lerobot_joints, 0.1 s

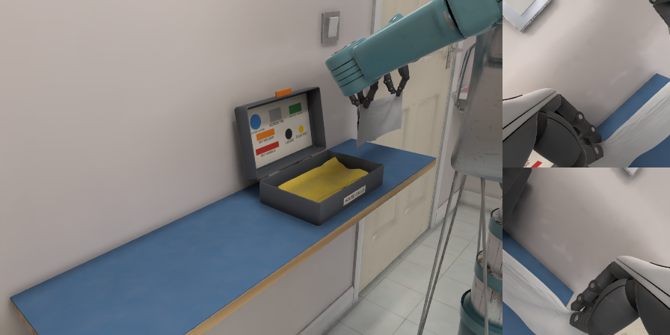R joints 73 65 -88 124 38 -66 71, 450 -264 197, 0 0 -100, 100 -1 0, 0, tips 15 30 123, 23 41 122, 5 42 123. L joints 64 1 -78 94 23 -97 80, 453 -72 198, 0 0 -100, -100 1 0, 0, tips 16 -29 123, 23 -43 123, 5 -43 123. Torso joints 396. Base. Camera -131 969 488, 65 -66 -38, -72 -69 -3
{"right_j1.pos": 73.5, "right_j2.pos": 65.3, "right_j3.pos": -88.3, "right_j4.pos": 124.4, "right_j5.pos": 38.2, "right_j6.pos": -65.6, "right_j7.pos": 71.3, "right_grip.pos": 0, "right_thumb_x.pos": 15.2, "right_thumb_y.pos": 29.6, "right_thumb_z.pos": 123.1, "right_index_x.pos": 22.8, "right_index_y.pos": 41.1, "right_index_z.pos": 122.3, "right_middle_x.pos": 4.6, "right_middle_y.pos": 42.4, "right_middle_z.pos": 122.9, "left_j1.pos": 63.7, "left_j2.pos": 1.1, "left_j3.pos": -77.9, "left_j4.pos": 94.3, "left_j5.pos": 22.9, "left_j6.pos": -97.2, "left_j7.pos": 79.8, "left_grip.pos": 0, "left_thumb_x.pos": 16.2, "left_thumb_y.pos": -29.4, "left_thumb_z.pos": 123.2, "left_index_x.pos": 23.4, "left_index_y.pos": -42.7, "left_index_z.pos": 123.0, "left_middle_x.pos": 5.0, "left_middle_y.pos": -43.2, "left_middle_z.pos": 123.3, "t1.pos": 395.9, "forward.pos": 0.0, "left.pos": 0.0, "turn_left.pos": 0.0}

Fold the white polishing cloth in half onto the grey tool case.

{"right_j1.pos": 75.3, "right_j2.pos": 60.1, "right_j3.pos": -89.8, "right_j4.pos": 126.1, "right_j5.pos": 39.1, "right_j6.pos": -71.3, "right_j7.pos": 75.3, "right_grip.pos": 0, "right_thumb_x.pos": 16.4, "right_thumb_y.pos": 44.9, "right_thumb_z.pos": 118.3, "right_index_x.pos": 19.1, "right_index_y.pos": 35.1, "right_index_z.pos": 119.4, "right_middle_x.pos": 5.0, "right_middle_y.pos": 40.6, "right_middle_z.pos": 122.0, "left_j1.pos": 62.3, "left_j2.pos": 7.1, "left_j3.pos": -76.2, "left_j4.pos": 101.6, "left_j5.pos": 25.1, "left_j6.pos": -99.1, "left_j7.pos": 79.2, "left_grip.pos": 0, "left_thumb_x.pos": 17.1, "left_thumb_y.pos": -45.2, "left_thumb_z.pos": 118.2, "left_index_x.pos": 18.9, "left_index_y.pos": -34.7, "left_index_z.pos": 119.0, "left_middle_x.pos": 5.0, "left_middle_y.pos": -40.3, "left_middle_z.pos": 121.6, "t1.pos": 395.4, "forward.pos": 0.0, "left.pos": 0.0, "turn_left.pos": 0.0}
